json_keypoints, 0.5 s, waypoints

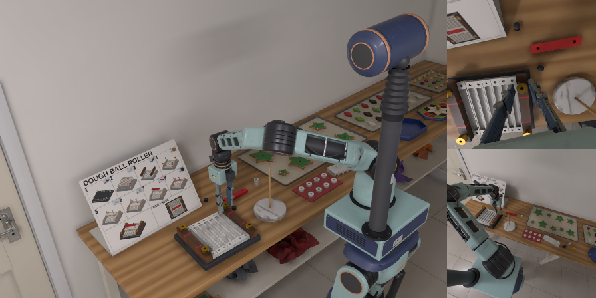R 492 273 82, 0 1 -100, 8 -100 -1, 37. Base. Camera -659 1147 1210, 68 -52 -52, -64 -77 -6
{"arm": {"points": [491.5, 272.4, 202.0, 489.4, 301.7, 82.2, 494.2, 245.0, 81.8]}, "base": [0.0, 0.0, 0.000]}

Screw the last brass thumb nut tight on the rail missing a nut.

{"arm": {"points": [490.9, 272.6, 202.2, 470.3, 292.0, 82.2, 512.7, 254.0, 82.3]}, "base": [0.0, 0.1, 0.000]}
